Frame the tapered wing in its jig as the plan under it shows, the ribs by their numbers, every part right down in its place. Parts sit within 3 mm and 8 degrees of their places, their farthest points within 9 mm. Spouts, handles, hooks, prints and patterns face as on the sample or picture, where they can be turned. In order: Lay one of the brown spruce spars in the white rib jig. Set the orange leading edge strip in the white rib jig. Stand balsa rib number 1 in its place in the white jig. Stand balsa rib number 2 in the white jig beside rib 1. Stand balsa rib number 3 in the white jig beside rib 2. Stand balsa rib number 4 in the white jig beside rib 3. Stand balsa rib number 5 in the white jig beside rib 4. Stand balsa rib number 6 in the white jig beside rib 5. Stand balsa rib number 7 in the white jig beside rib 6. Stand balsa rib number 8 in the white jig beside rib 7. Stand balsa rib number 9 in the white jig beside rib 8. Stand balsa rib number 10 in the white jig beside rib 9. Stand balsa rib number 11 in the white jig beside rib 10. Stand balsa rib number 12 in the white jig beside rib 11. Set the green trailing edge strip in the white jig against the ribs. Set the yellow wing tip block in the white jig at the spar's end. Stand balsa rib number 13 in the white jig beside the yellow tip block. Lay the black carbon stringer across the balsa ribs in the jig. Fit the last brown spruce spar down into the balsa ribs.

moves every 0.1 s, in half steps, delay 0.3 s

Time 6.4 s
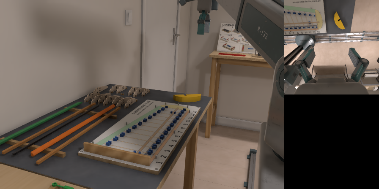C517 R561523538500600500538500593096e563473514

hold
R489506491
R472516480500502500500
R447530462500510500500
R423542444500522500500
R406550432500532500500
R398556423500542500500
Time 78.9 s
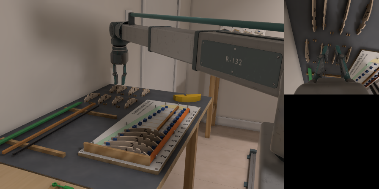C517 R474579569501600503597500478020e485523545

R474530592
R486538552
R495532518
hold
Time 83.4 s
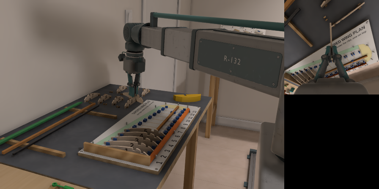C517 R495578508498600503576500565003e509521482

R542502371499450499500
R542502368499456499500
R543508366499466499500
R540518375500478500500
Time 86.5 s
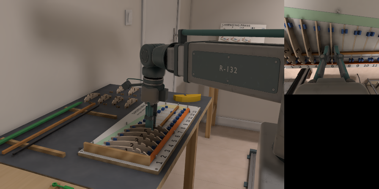C517 R509590463497600500537501593013e524531442

R471442542500514500500
R452452568500526500500
R443468582500536500500
R441484585500546500500
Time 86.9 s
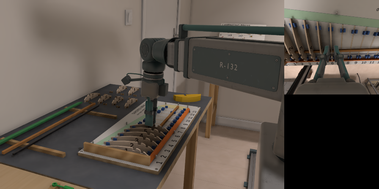C517 R508583465497600500540501592013e523526444

R441494585500550500500
R442498584499552499500
R442500584499552499500
R442500584500552500500
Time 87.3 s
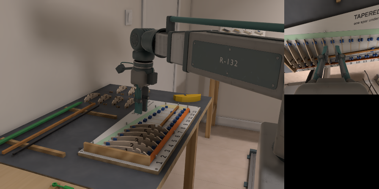C517 R499579478497600501559501581020e514523456

R442500584500552500500
R442500584500552500500
R442500584500552500500
R442500584500552500500
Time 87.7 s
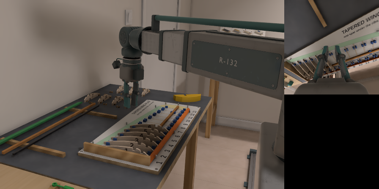C517 R490579491498600501579501561020e504523470

R443500582500552500500
R443500582500552500500
R443500582500552500500
R442500584499552501500
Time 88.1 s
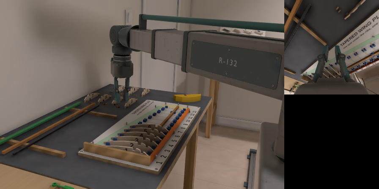C517 R481579504499600501593501536020e495523483

R441500582499552501500
R441500582499552499500
R442500584499552499500
R442500584499552499500
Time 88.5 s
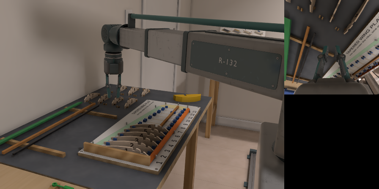C517 R472579518499600501600501508020e486523496

R441500585500552500500
R436500592500546500500
R428502603500538500500
R422506612500526500500
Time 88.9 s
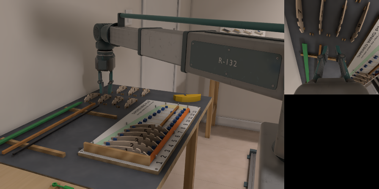C517 R462579531500600500598500480020e476523510

R417514616
R432524596
R455536563
R481536529
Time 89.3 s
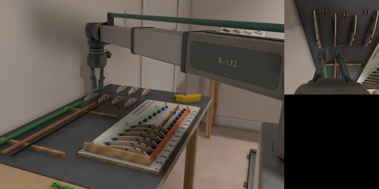C517 R451580547500600500593500463020e464523527

R494526508
hold
hold
hold
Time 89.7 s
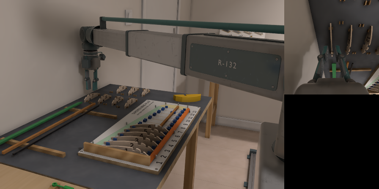C517 R445585555500600500593500463020e459528535

hold
R500514500
R501528501
R501536501
R500532503
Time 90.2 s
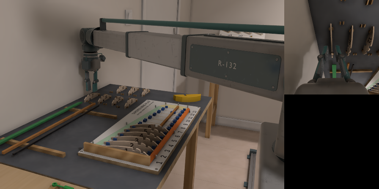C517 R445586555500600500593500463020e459529535

R500522500
hold
hold
R500500500500500500480
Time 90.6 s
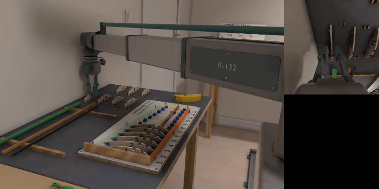C517 R445591556500600500593500463020e459533535

hold
hold
R500500500
hold
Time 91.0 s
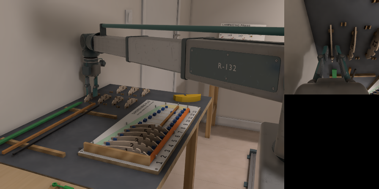C517 R445592555500600500593500463019e459534535

hold
R500496500
R500478500
R503454497
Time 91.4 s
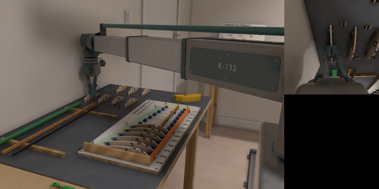C517 R445592555500600500593500463003e459534535

R516432479
R535422455
R558436427500492500500
R574458409500482500500
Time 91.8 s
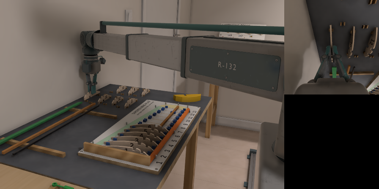C517 R446586555500600500593500463003e460529534

R577482404500468500500
R572492411500458500500
R565496418500452500500
R564498422500450500500
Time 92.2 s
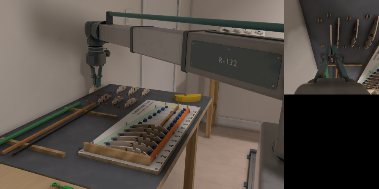C517 R456578542500600500595500470003e470521522

R562500423500448500500
R562500423499448499500
R562500423499448499500
R562500423499448499500
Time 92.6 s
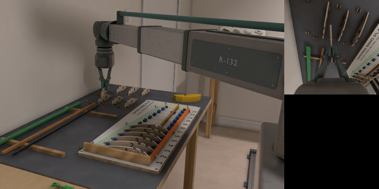C517 R466578530499600500600501496003e480521508

R561500422500448500500
R561500422500448500500
R559500423500448500500
R561500425499448499500
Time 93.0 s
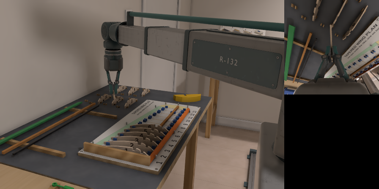C517 R476578518500600500597500525003e489521496

R561500425499446499500
R562500423499446499500
R561500422500448500500
R561500422500448500500
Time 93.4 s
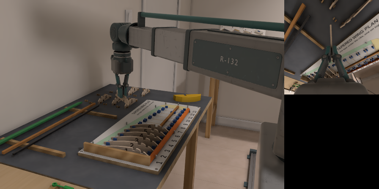C517 R485578505500600500586500551003e498521484

R561500422500448500500
R562500423500448500500
R564502422499448499500
R566502419499450499500
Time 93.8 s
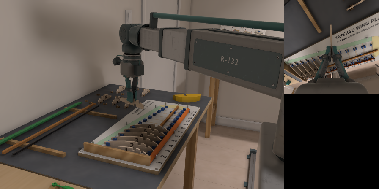C517 R495578493500600500568500574003e508521472

R572508411499458499500
R574516406500468500500
R556530426
R533538457500490500500
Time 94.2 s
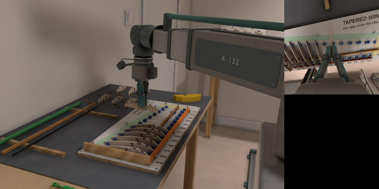C517 R505578481500600500545500589003e518521459

R512532483
R503520497
hold
hold
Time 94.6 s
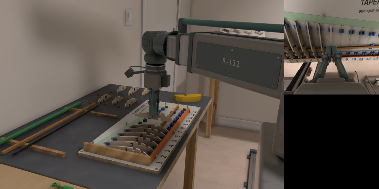C517 R512583471500600500538500593003e524526450

hold
R500508500
R500516500
R500524500
R500528500
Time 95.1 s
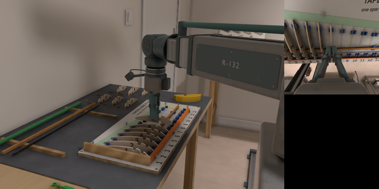C517 R512584471500600500537500593003e524526450

R500526500499500501500
R500522500
hold
hold
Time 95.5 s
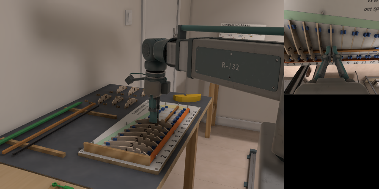C517 R512588471500600500537500593003e524530450

hold
R500508500500500500510
R500508500500500500507
hold
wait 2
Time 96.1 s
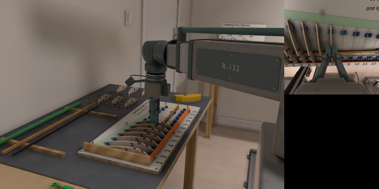C517 R512589471500600499537501593003e525530450

hold
R500496500
R500478500
R499458504500502500507
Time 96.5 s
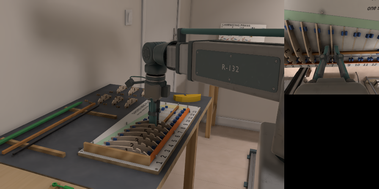C517 R512590471500600499537501593013e525531450

R493446524500510500500
R485446548500522500500
R479462565500536500500
R478476569500544500500
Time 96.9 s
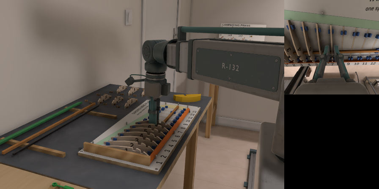C517 R512586472500600499538501593013e524527451

R478488566500548500500
R478494566500550500500
R476498565500552500500
R478500566500552500500
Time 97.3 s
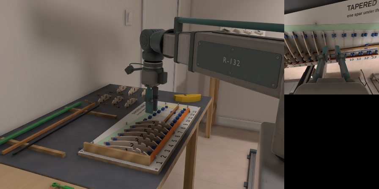C517 R509580481500600499554501584020e521523461

R478500566500552500500
R479500565500552500500
R479500565500550500500
R479500565501550499500
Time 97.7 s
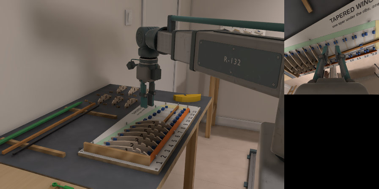C517 R506579491500600499575501566020e517523471

R478500566501550499500
R478500566501552499500
R478500566500552500500
R478500566501552501500
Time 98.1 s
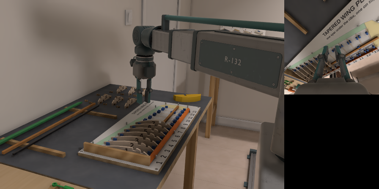C517 R502579501500600499591501542020e513523481

R478500566501552501500
R478500566500552500500
R478500566500550500500
R478500566500550500500
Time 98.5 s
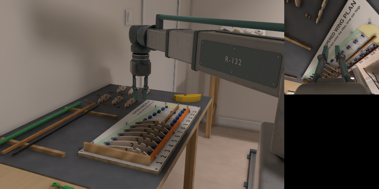C517 R499579512500600500599500515020e510523491

R478502566501550499500
R476504567501550499500
R472510580500542500500
R470518587500534500500
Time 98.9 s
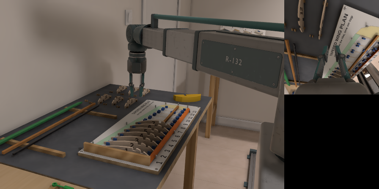C517 R495579522500600500599500487020e506523501

R476530570
R487538544
R494532517
hold
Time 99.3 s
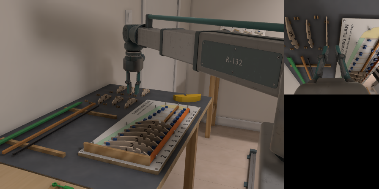C517 R491581535500600500594500465020e501525514

hold
hold
hold
R501514499
